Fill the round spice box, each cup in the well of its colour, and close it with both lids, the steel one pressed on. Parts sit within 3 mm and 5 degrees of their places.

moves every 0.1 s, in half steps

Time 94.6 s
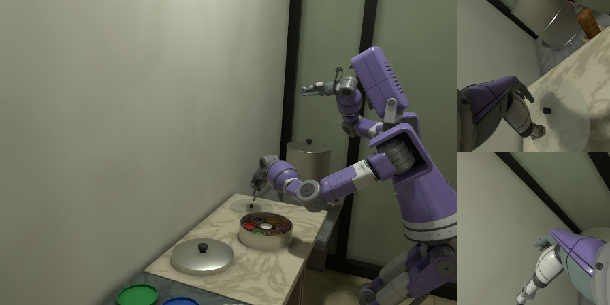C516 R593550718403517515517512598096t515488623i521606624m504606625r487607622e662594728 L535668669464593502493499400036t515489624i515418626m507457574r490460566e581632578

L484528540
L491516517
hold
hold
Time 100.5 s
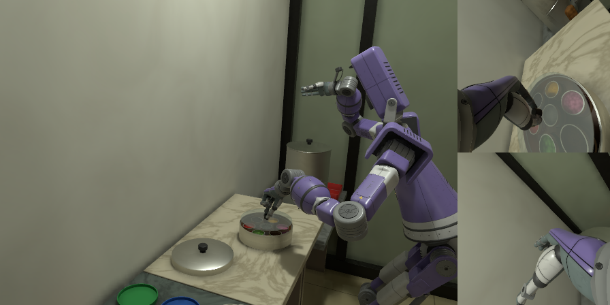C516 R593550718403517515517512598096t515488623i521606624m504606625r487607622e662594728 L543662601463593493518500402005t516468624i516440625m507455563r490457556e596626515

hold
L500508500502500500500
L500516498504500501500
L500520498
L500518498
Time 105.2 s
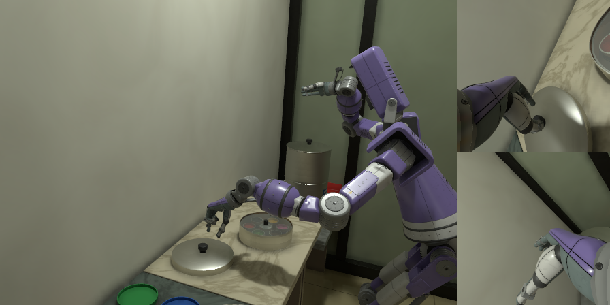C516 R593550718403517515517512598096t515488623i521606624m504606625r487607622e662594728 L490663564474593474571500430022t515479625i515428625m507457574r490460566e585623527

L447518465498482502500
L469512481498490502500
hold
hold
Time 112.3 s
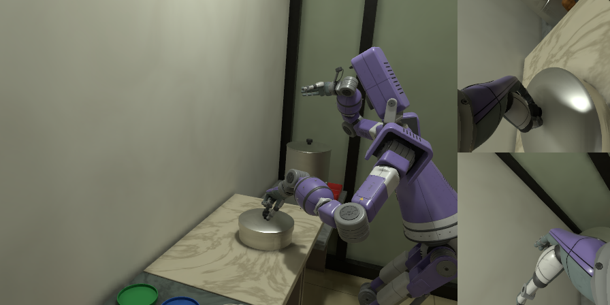C516 R593550718403517515517512598096t515488623i521606624m504606625r487607622e662594728 L544662601455589489519498402013t516472624i515434625m507455563r490457556e597627515

L500494500
hold
L500494500
hold
Lt502463484
Lt501471489i504527489
Lt500490498i501510498
Lt500501500i501500500
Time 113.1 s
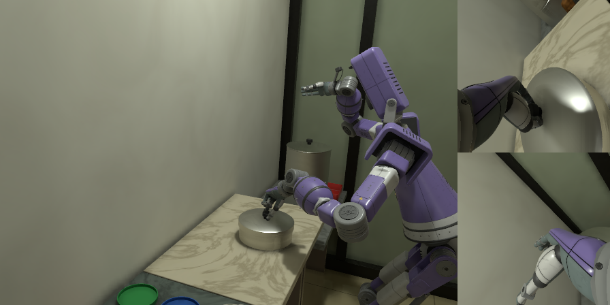C516 R593550718403517515517512598096t515488623i521606624m504606625r487607622e661594728 L543662601456589489518497402013t516473624i515434625m507455563r490457556e597627515

Li501499500
Lt500501500i500499500
Lt500501500i500499500
Lt500506499i500496499m500500502r500501502
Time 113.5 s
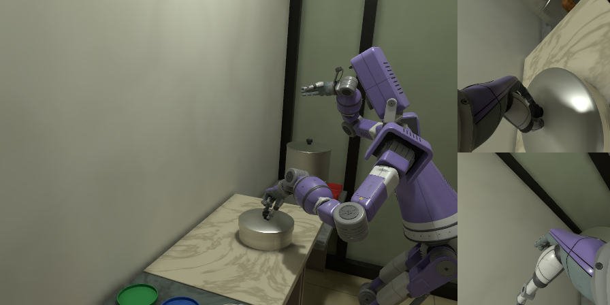C516 R593550718403517515517512598096t515488623i521606624m504606625r487607622e662594728 L543661601456589489518497402019t517476625i515430626m507455563r490457556e597627515

Lt499511499i500489499m500501506r500501505
Lt498510499i500487499r500501505
Lt498505500i499494500m499500506r500501505
L502498500i500501500m499500506r500501505
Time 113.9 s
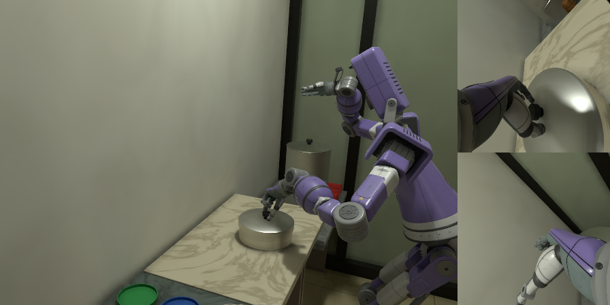C516 R593550718403517515517512598096t515488623i521606624m504606625r487607622e662594728 L543661601456589489518497402033t516486624i515419625m507456568r490458560e597627515

L502480498500506500500i500503501r500501504
L504460499500514498500t500499500r500501503
L510454498499526496500r500501502
L517456497499534496500
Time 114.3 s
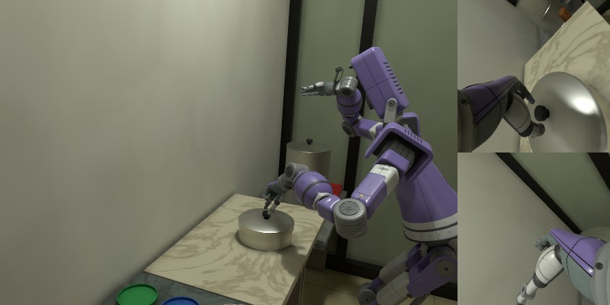C516 R593550718403517515517512598096t515488623i521606624m504606625r487607622e662594728 L545655601456590494508497400032t515485624i515421626m506456574r490460565e595622514

L523462495499538496500
L529466496501538494500
L533466497501538494500m500500501
L535470497499538494500
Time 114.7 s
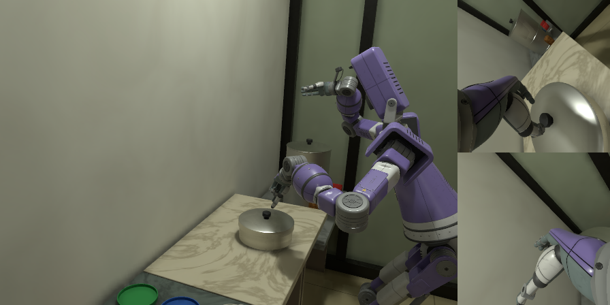C516 R593550718403517515517512598096t515488623i521606624m504606625r487607622e662594728 L551647601459591505481497402031t515485624i515421626m506456574r490460566e595616510

L537472498499540494500
L539474498499540494500
L539476498499538494500
L539478498499538494500
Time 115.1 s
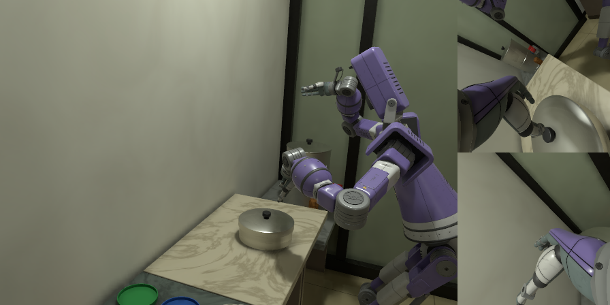C516 R593550718403517515517512598096t515488623i521606624m504606625r487607622e662594728 L559641600465592515454497411031t515485624i515421626m506456574r490460566e594614510

L539480498501538494500
L541482496501538496500
L541488496499538496500
L539494498499536496500
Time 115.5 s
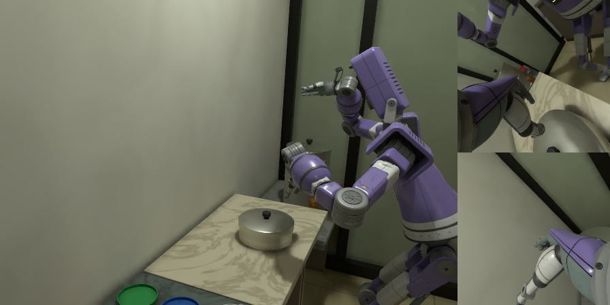C516 R593550718403517515517512598096t515488623i521606624m504606625r487607622e662594728 L568638600473593524431499428031t515485624i515421626m506456574r490460566e592614511

L524498500499522496500
hold
hold
L500500500500500498500
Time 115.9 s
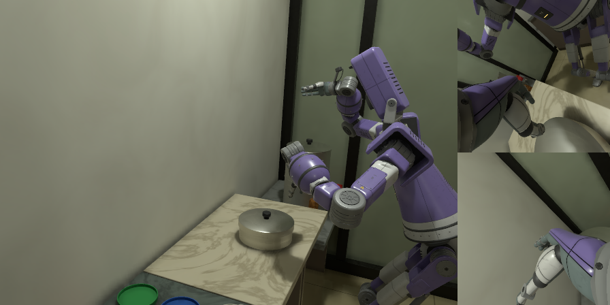C516 R593550718403517515517512598096t515488623i521606624m504606625r487607622e662594728 L571637600477594526424500435031t515485624i515421626m506456574r490460566e592615513

hold
L500500500500500500500
hold
hold
